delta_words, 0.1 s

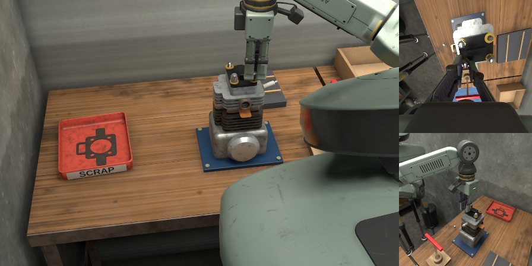R 107 599 878, 0 100 0, 5 0 100, 13. Base. Camera 846, -1 66 75, 100 2 0

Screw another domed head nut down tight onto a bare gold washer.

R right 0 ccw 1 open 10 B500500500
